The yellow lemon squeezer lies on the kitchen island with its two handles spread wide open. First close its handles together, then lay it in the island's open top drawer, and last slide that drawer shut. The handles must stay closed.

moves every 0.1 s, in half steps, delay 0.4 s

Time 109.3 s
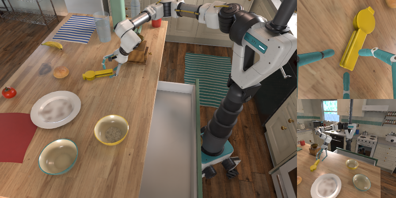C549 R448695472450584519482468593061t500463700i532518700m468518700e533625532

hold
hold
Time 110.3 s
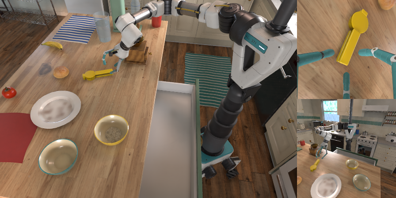C549 R449688472450585519482468593061t500463700i532518700m468518700e533623533

R402496487499502472500
R399500485499502472500
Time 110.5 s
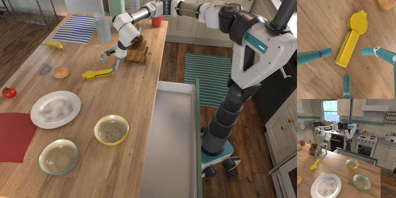C549 R447688472453586520482469593077t500455700i538522700m462522700e531623531

R410504487499504474500
R424504490501504478500
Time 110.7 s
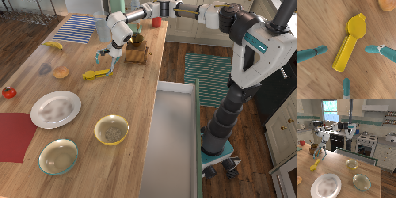C549 R441688471458589520481470594097t500445700i547527700m453527700e528624526

R446502494501502484500
R466500497
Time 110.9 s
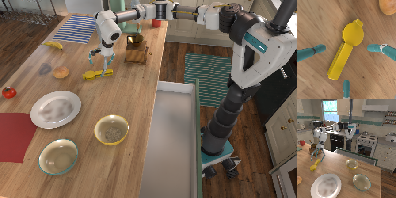C549 R433688470466592519479473594103t500442700i550529700m450529700e522624518

R484498499500500496500
hold
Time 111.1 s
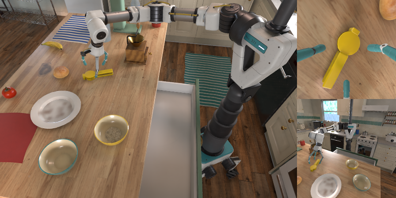C549 R425688469475595519477475594103t500442700i550529700m450529700e516623507

hold
hold
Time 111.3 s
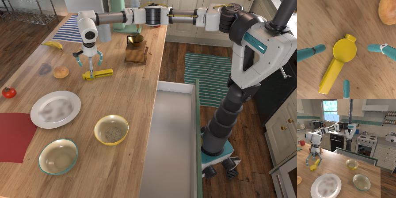C549 R419689469481596520477476594103t500442700i550529700m450529700e512622498

hold
hold
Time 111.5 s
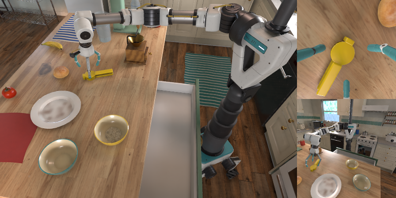C549 R417689468483597520476477594103t500442700i550529700m450529700e511621494

R504504500t500504500i496498500m504498500
R504514500
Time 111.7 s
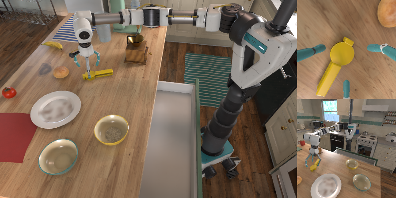C549 R417689469483597519476477594103t500442700i550529700m450529700e510621493

R504526500t500504500i496498500m504498500
R504536498t500504500i496498500m504498500
R504540498t500504500i496497500m504497500
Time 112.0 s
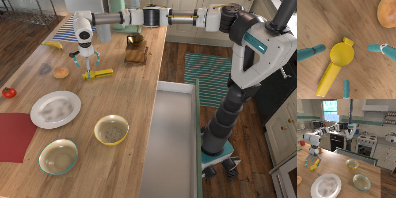C549 R417689468483597519476477594103t500442700i550529700m450529700e510621494

R504540498500500502500t500505500i496497500m504497500
R504530500t500505500i496497500m504497500
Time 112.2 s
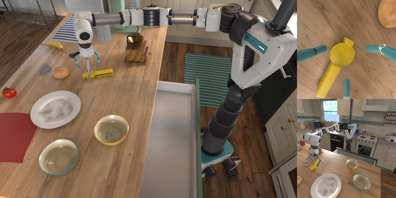C549 R417691469483597519476477594096t500446700i547527700m453527700e511621494

R504520500t500505500i496498500m504498500
R504510500t500505500i496498500m504498500
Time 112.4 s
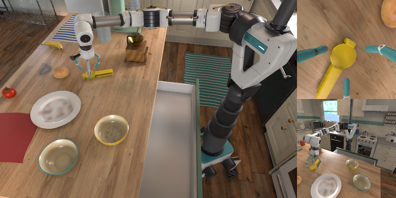C549 R417695469483597520476477594091t500448700i545526700m455526700e511623493

R504504498t500505500i495498500m505498500
R504502498t500505500i495497500m505497500
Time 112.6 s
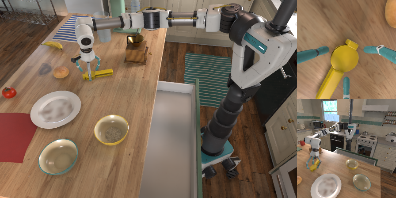C549 R417698469483597520476477594085t500451700i542524700m458524700e511624493

Rt500505500i495497500m505497500
Rt500505500i495497500m505497500
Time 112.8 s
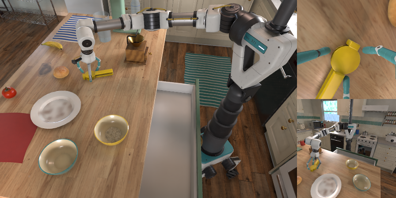C549 R417700469483597520476477594079t500454700i540523700m460523700e511625493

Rt500506500i495497500m505497500
Rt500501500i499499500m505497500
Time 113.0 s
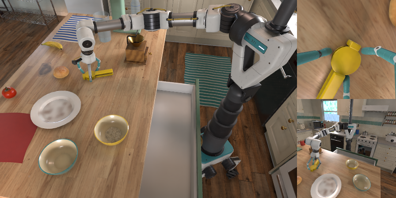C549 R417701469482597519476477594072t500458700i537522700m463521700e511626493

Rt500502499i498499499m502499499
Rt500512497i485491496m514491496
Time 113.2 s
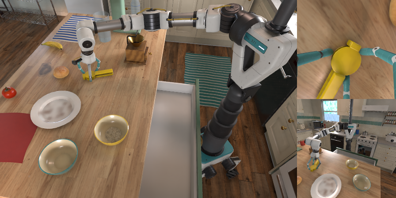C549 R417701469482597519476477594065t500461700i534520700m466520700e511626493

Rt500524494i472484491m527484491
Rt500530492i463479487m536479487
Ri465479488
R504492498m536478487
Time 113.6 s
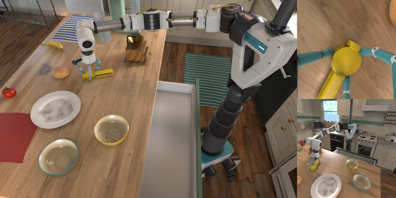C549 R417701469482597519476477594062t500462700i533519700m469519700e511626493

R504488498t500527493i465480488
R506474496
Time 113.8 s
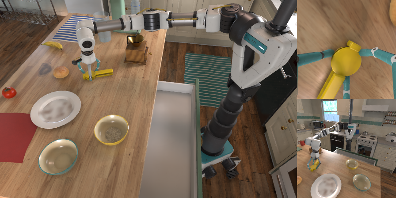C549 R417701469483597519476477594059t500464699i531518699m469518699e511626493

R512458492502498500500
R521444479500494500500
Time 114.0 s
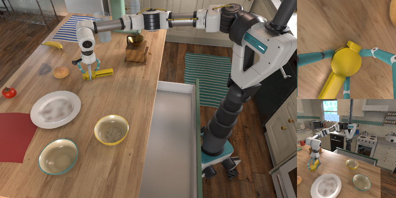C549 R417701469482597519476477594057t500466698i530518699m470518699e511626493

R535438463500488498500
R552444444500482496500
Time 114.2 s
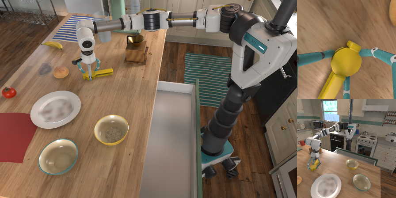C549 R417701469482597519476477594057t500465698i530518699m470518699e511626493

R570456424500478496500
R581470409498474496500
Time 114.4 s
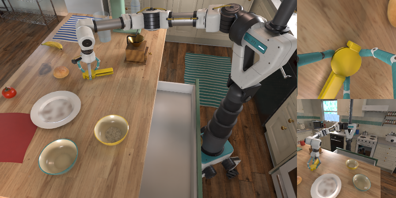C549 R417698468482596520476476594057t500465698i530518699m470518699e511625494

R589484401498470494500
R593494397498468494500
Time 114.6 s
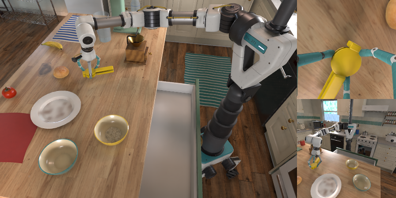C549 R419693466482596519474477594057t500465698i530518699m470518699e511623496

R595498395498468494500
R595500393498468496500
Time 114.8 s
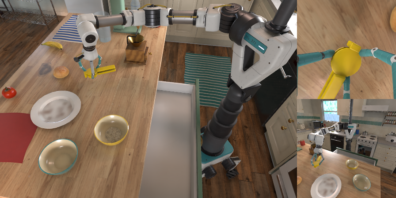C549 R424689460482597518467477592057t500465698i530518699m470518699e512622497

R595498395498468496500i465481488
R595500395498468496500
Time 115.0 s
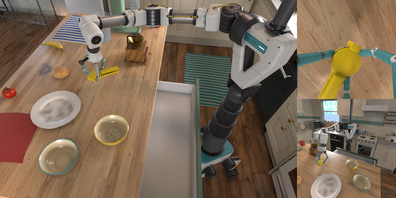C549 R431688451481597516460478589057t500465698i530518699m470518699e512623499

R595500395498468496500
R595500395500468496500
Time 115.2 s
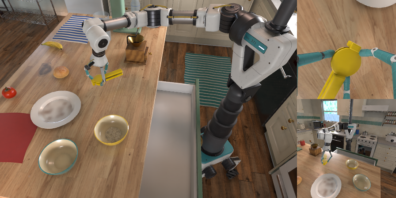C549 R439688442481597513451479584057t500465698i530518699m470518699e513624499

R595498393500468498500
R595498395498468498500
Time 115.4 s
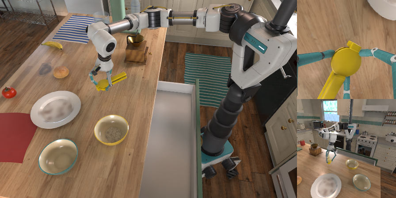C549 R447688433480597511443480579057t500465698i530518699m470518699e512625497

R595500395498468498500e492520448
R595500395498468498500
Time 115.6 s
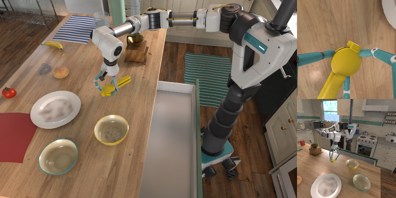C549 R454688424480598509435480574057t500466698i530518699m469518699e512626495

R595500395498468498500
R593498395498468500500
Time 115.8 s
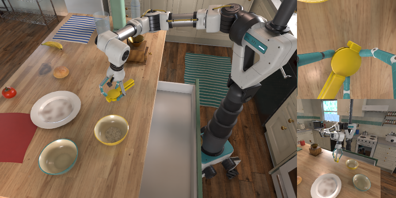C549 R462688415480598507428481567057t500466698i530518699m469518699e511627491

R595500395498468500500
R593500395498468502500
